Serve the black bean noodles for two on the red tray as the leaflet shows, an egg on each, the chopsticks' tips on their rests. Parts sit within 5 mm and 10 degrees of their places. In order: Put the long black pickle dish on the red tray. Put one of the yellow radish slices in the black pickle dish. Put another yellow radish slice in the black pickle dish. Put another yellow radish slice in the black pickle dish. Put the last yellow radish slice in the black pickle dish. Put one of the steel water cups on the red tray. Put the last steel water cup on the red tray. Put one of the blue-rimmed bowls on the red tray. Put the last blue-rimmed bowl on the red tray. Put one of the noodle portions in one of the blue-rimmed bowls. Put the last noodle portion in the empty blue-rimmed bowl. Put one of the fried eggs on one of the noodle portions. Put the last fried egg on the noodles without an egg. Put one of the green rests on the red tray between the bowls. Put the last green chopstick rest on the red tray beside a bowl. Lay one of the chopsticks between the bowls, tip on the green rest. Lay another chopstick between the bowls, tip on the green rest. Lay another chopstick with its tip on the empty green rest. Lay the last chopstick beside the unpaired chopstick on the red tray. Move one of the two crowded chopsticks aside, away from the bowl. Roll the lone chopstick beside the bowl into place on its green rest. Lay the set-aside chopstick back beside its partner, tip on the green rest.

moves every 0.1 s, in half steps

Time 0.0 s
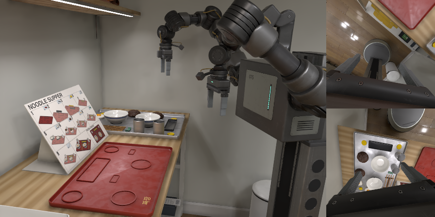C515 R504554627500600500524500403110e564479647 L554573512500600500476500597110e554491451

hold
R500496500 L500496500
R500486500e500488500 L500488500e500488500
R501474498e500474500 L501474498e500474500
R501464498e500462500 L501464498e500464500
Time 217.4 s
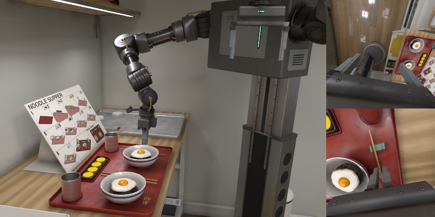C515 R481617533494600501516500599011e458516578 L562515434500600500403500523110e610433396

R447450568
R438466582499500497500
R435478587
R432488587499500497500
R434494586e522472588
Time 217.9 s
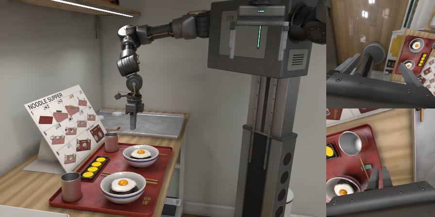C515 R465608554496600500515500599011e460506605 L562515434500600500403500523110e610433396

R434496586501500498500
R434498586499500497500
R432500587
R432500587501502498500
R432500587501502498500
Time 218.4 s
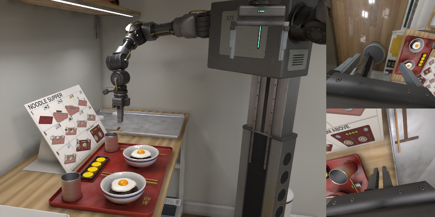C515 R447608578498600500516500599011e466501623 L562515434500600500403500523110e610433396

R431500586
R435500584499500497500e510488518
R438504579
R459534550
R485564519
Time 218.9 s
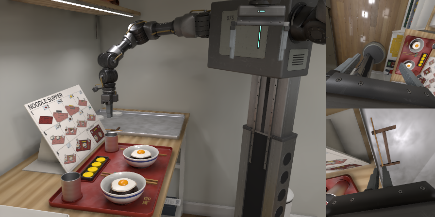C515 R431610598500600500516500599011e469501626 L562515434500600500403500523110e610433396

R499564502
R501546498
R501522498
hold
hold
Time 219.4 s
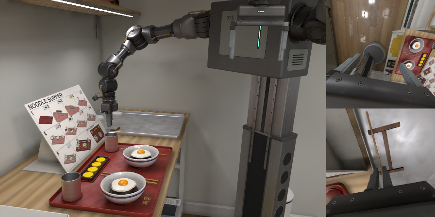C515 R431621598500600500516500599011e467506622 L562515434500600500403500523110e610433396

hold
R500514500
R500526500
R502524501
R500512500
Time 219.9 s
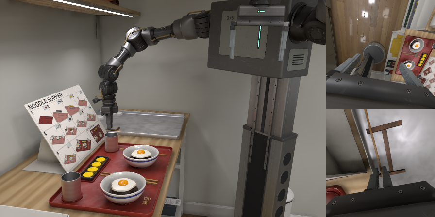C515 R431625598500600500516500599011e467509620 L561515434500600500403500523110e610433396

R501508498
R500506500
R500508500
R500508500
hold
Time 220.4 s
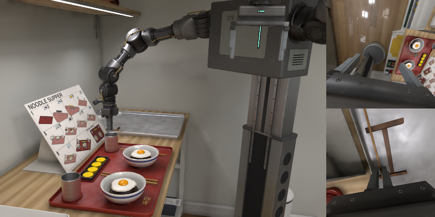C515 R431627598500600500516500599011e466510619 L562515434500600500403500523110e610433396

hold
R502500501500500500495
hold
hold
R500500500
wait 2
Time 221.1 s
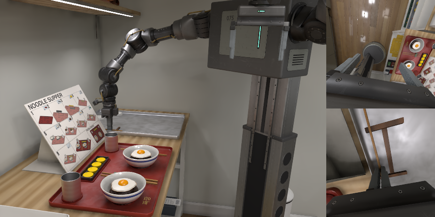C515 R431627598500600500516500599005e467510619 L562515434500600500403500523110e610433396

R500484500
R501466498
R504442498
R512426496
R524412489497500501500
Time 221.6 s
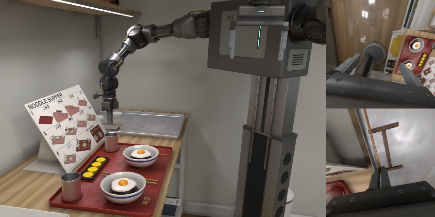C515 R432616598499600500516500599005e468504625 L561515434500600500403500523110e610433396

R539410480
R558418473494500501500
R570430464492498502500
R582448457492498502500
R586464450492500502500
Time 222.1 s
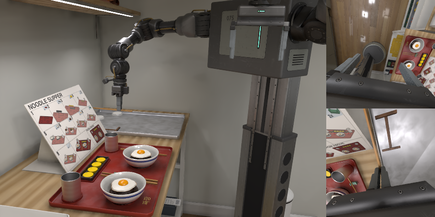C515 R448596590497600495515506599005e477495639 L562515434500600500403500523110e610433396

R587478442492500502500
R586488436490500501500e494494494
R582496427490500501500e483502482
R575498422489498502500e475510468
R573502416491498504500
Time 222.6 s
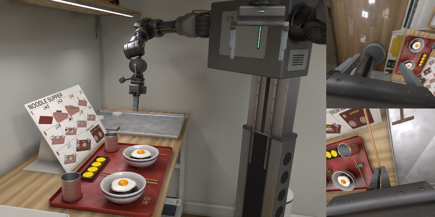C515 R470593572494599486515514598005e475496636 L562515434500600500403500523110e610433396

R564504410491500504500
R557514406489500502500
R549524408489498502500
R542538411492498502500e457542399
R539552416493500503500e466554398
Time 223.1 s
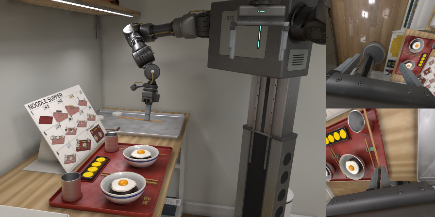C515 R485598548492597478513523596005e462504613 L562515434500600500403500523110e610433396

R531568429493500503500e487566420
R524580444493500503500e501570446
R514582464
R507580481497500501500
R503562492
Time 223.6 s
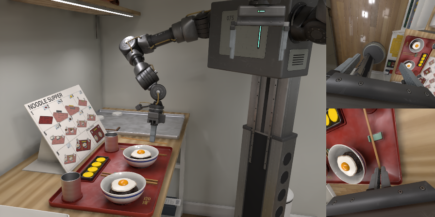C515 R491618534490596474513527595005e462522599 L562515434500600500403500523110e610433396

R498544499
R497522501
hold
hold
R500508500
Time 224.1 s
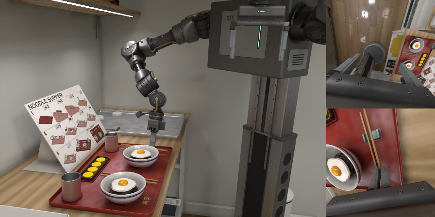C515 R491624534490596474513527595005e464526599 L562515434500600500403500523110e610433396

R500516500
R502516501
R502512501
hold
R500504500
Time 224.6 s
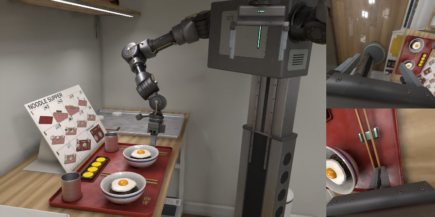C515 R491628534490596474513527595005e465528599 L562515434500600500403500523110e610433396

hold
hold
hold
R500482500
R500462500
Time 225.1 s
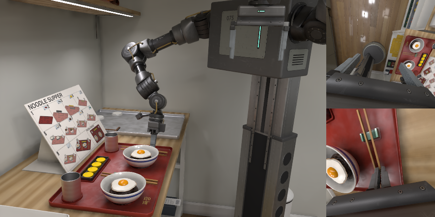C515 R491625534490596474513528595005e465527599 L562515434500600500403500523110e610433396

R500436500
R500418500e477446492
R497402493e470430476
R490394486503500499540e468420461
R478396472507500500540e466412438
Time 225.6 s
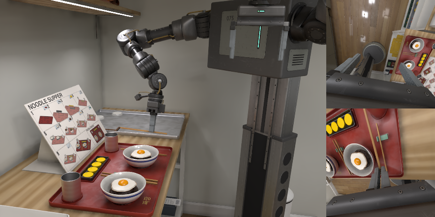C515 R489601532490596474513527595007e459512596 L562515434500600500403500523110e610433396

R465406459511500502540e471414422
R450424440513500501540e480418412
R441446429516502501540e485432412
R435468420516502501540e496452410
R432484417516502501540
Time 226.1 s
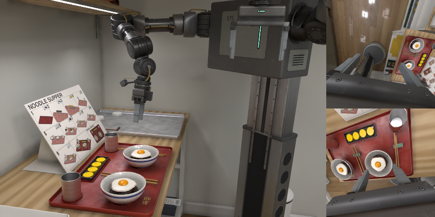C515 R475586514489598486514516598072e454494575 L562515434500600500403500523110e610433396

R429492414516502501540
R431498415516502501530
R435498423515500502500
R442498430512500503500
R456500446509502501500
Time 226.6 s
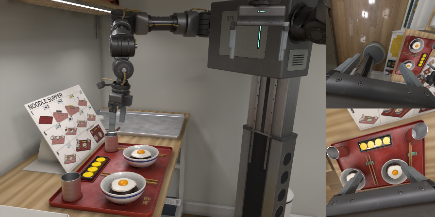C515 R458585494489599500515502599110e458491550 L562515434500600500403500523110e610433396

R470500465506502502500
R485500483
hold
hold
hold
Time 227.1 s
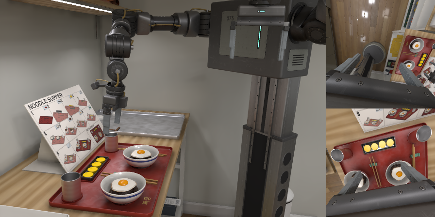C515 R455585490488599502515500599110e460491544 L562515434500600500403500523110e610433396

R506508506500500500460
R516516512501500498460e498504506
R538524526499500497460e494508517
R558526539499500497460
R574534552499500494460
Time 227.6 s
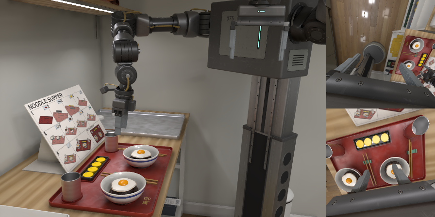C515 R464591497490599502515500599057e459493547 L562515434500600500403500523110e610433396

R582540557499502494460
R584542558499502494463
R583542555499500494500
R583544555500500493500
R582544557500502493500e505540510
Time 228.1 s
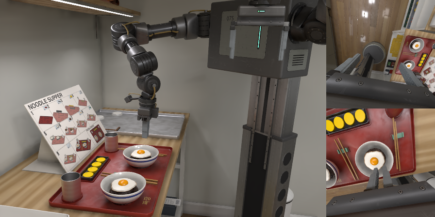C515 R484601511494600501516500599013e458504555 L562515434500600500403500523110e610433396

R582546557e506546509
R582548554499500494500e511554509
R573548549499500494500
R560544543500502496500
R543538530
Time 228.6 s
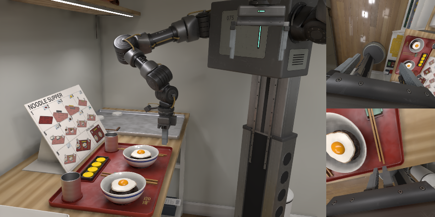C515 R506615525499600500518500598013e461518557 L562515434500600500403500523110e610433396

R525528516499500497500
R512518508
hold
hold
hold
R497516501
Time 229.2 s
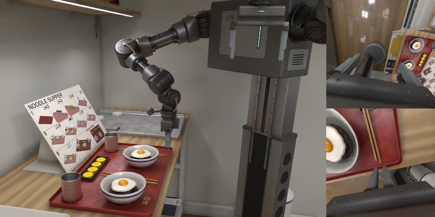C515 R508618527500600500518500598013e462522558 L562515434500600500403500523110e610433396

R493532503
R493538503
R494534501
R499526502
R499516502
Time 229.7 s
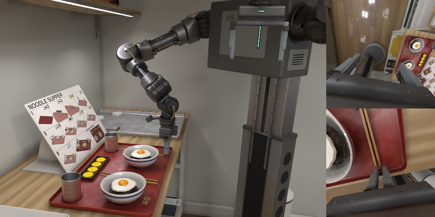C515 R506626527500600500518500598013e464528561 L562515434500600500403500523110e610433396

R500510500
R500508500
R500508500
R500508500
hold
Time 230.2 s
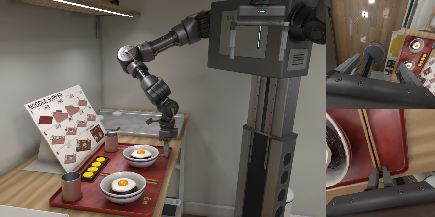C515 R506629527500600500518500598013e464529562 L562515434500600500403500523110e610433396

hold
R502500501500500500494
hold
hold
R500500500
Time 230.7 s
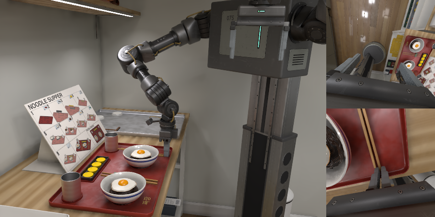C515 R507629527500600500518500598006e464530562 L562515434500600500403500523110e610433396

R500500500500500500497
hold
hold
R500492500500500500506
R500486500
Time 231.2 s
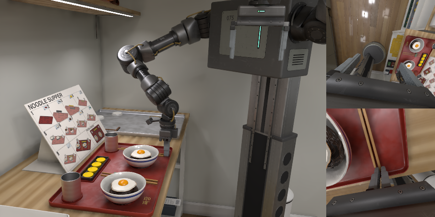C515 R507628527500600500518500598006e464529562 L562515434500600500403500523110e610433396

R499478502
R498474506
R500482504
hold
hold
hold
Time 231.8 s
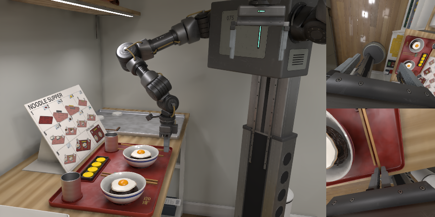C515 R506624528500600500518500598006e463527562 L562515434500600500403500523110e610433396

R497498524e492492521
R494498546499498497500
R493498552499498494500
R494502546
R497510527499498494500
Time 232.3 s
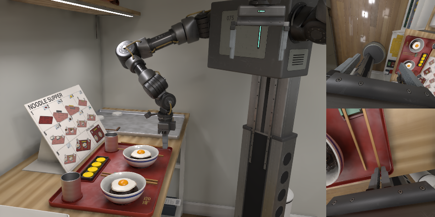C515 R505624538502600500517500599006e461525573 L562515434500600500403500523110e610433396

R499520509499498494500
R500520500500498496500
R501516498
R501512498
R500508500499500502510
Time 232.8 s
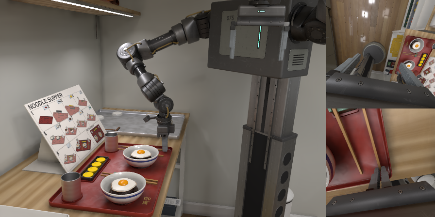C515 R505629538505600500515499599006e462528576 L562515434500600500403500523110e610433396

R499504502500500500506
R502502501
hold
hold
hold
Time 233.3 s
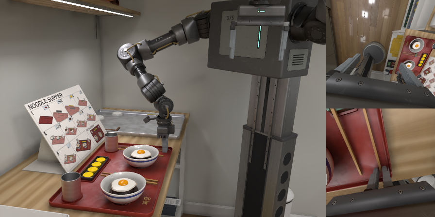C515 R505629539505600500515499599012e462528576 L562515434500600500403500523110e610433396

hold
R500484500
R496466500499500502518
R484448499
R469438497499502502500e479444503
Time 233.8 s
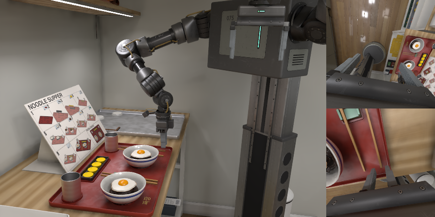C515 R504623539505600499515500599026e460524577 L562515434500600500403500523110e610433396

R439440495501502503500e481438512
R414456493503502507500e482442521
R399472490503504507500e488452523
R396488493503504507500e492464521
R392498491502504508500
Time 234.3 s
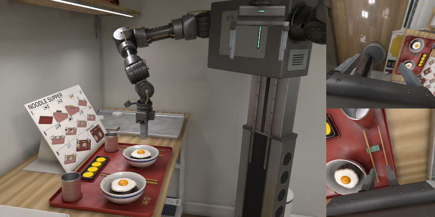C515 R479612536499600501518500598030e456510581 L562515434500600500403500523110e610433396

R392506491501504510500
R404516491500502507500
R422524493501502506500
R450528497501502506500
R473528497
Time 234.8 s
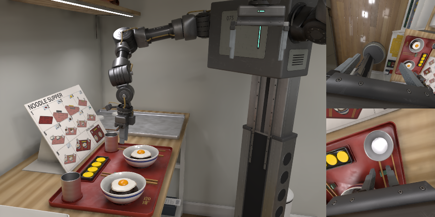C515 R458618534494600502520500598030e456510581 L561515434500600500403500523110e610433396

R490518501
R498506499
hold
hold
R502514501
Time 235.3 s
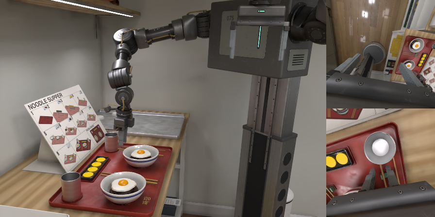C515 R457620534493600501521500598030e457511581 L562515434500600500403500523110e610433396

R500526500
R499528502
R500522500
R502516501
R500508500
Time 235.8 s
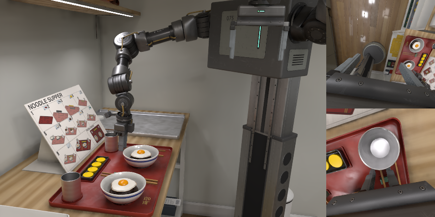C515 R457626535493600502521500598030e458515580 L562515434500600500403500523110e610433396

hold
hold
R500500500500500500476
hold
hold
hold
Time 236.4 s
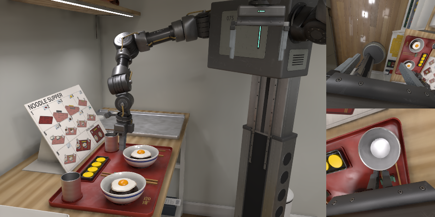C515 R457626534493600501520500598006e458516580 L562515434500600500403500523110e610433396

hold
hold
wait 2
R502494501e498492496
R503490499497500501500
R504492498483498504500
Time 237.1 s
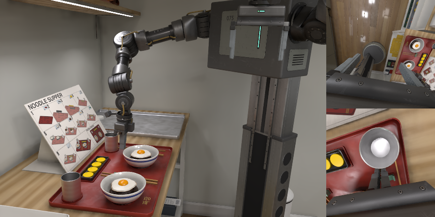C515 R457625534493600501520501598005e457514580 L562515434500600500403500523110e610433396

R507498500471494505500
R509500501462492507500
R507498500460494508500
R508498498461494506500
R508498498461494506500
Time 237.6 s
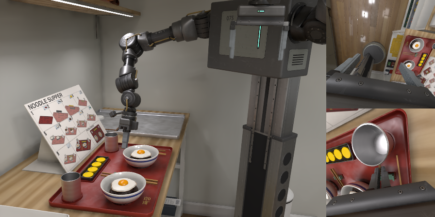C515 R460624534489594467513535593005e461516601 L562515434500600500403500523110e610433396

R507500497460494508500
R506498499460494508500
R502498501461496506500
R499498502461498506500
R497500501460498508500
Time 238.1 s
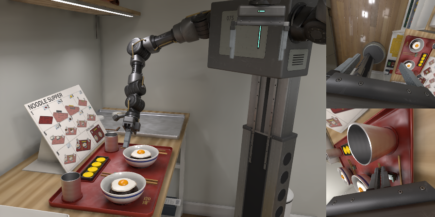C515 R461624533486575436508565575005e469522617 L562515434500600500403500523110e610433396

R500500500460498508500
R500500500461498506500
R499502502462498507500
R499504502475498506500
R502506501
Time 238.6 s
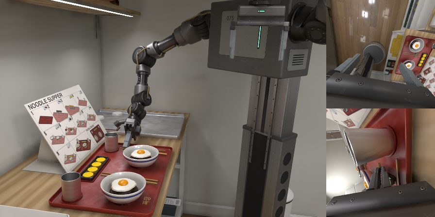C515 R460625534484554417503584554005e476532621 L562515434500600500403500523110e610433396

hold
R500502500
R500502500e494498494
hold
hold
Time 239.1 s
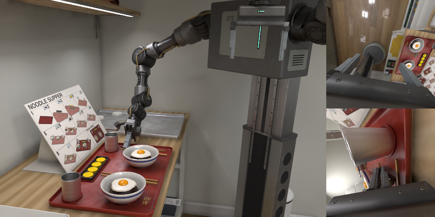C515 R461625533484553417503584554005e475532620 L562515434500600500403500523110e610433396

hold
R500500500500500500510
R500500500500500500507
hold
hold
hold
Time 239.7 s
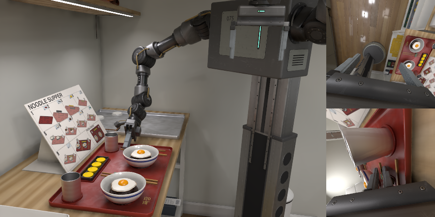C515 R461625533484553417503584554012e475532620 L562515434500600500403500523110e610433396

hold
hold
hold
R501496506
R502494511
R502492511
